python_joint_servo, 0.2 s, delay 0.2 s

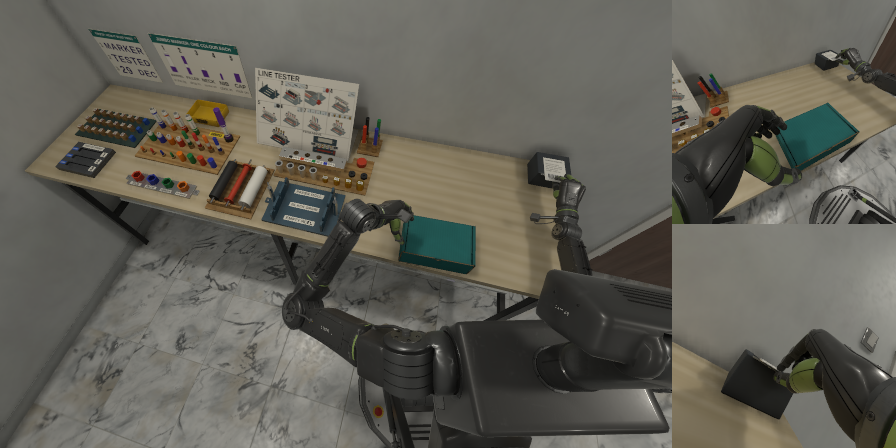R joints 22 25 2 61 37 13 -15, 667 -476 879, 85 -25 -46, 45 -13 89, 0, tips 15 39 125, 16 54 126, 6 43 74, -10 40 66, -22 39 60. L joints 34 44 -13 125 78 -87 38, 402 147 1024, -21 -48 -85, -92 38 2, 67, tips 14 -6 125, 21 -88 126, 4 -88 126, -13 -89 122, -27 -91 109. Torso joints 415. Base. Camera -6 339 1783, 49 1 -87, -2 -100 -2
right.servo_j([0.389, 0.436, 0.030, 1.067, 0.645, 0.234, -0.257])
right.gripper.move(0.000)
right.move_thumb(0.015, 0.039, 0.125)
right.move_index(0.016, 0.054, 0.126)
right.move_middle(0.006, 0.043, 0.074)
right.move_ring(-0.010, 0.040, 0.066)
right.move_little(-0.022, 0.039, 0.060)
left.servo_j([0.586, 0.769, -0.223, 2.179, 1.360, -1.521, 0.657])
left.gripper.move(0.067)
left.move_thumb(0.014, -0.006, 0.125)
left.move_index(0.021, -0.088, 0.126)
left.move_middle(0.004, -0.088, 0.126)
left.move_ring(-0.013, -0.089, 0.122)
left.move_little(-0.027, -0.091, 0.109)
torso.move(0.415)
base.move(0.000, 0.000, 0.000)

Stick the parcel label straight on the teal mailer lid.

right.servo_j([0.392, 0.437, 0.027, 1.062, 0.645, 0.236, -0.255])
right.move_thumb(0.016, 0.048, 0.121)
right.move_index(0.019, 0.039, 0.121)
right.move_middle(0.006, 0.043, 0.069)
right.move_ring(-0.010, 0.040, 0.061)
right.move_little(-0.020, 0.039, 0.056)
left.gripper.move(0.068)
left.move_thumb(0.015, -0.006, 0.125)
left.move_index(0.022, -0.088, 0.126)
left.move_ring(-0.013, -0.088, 0.122)
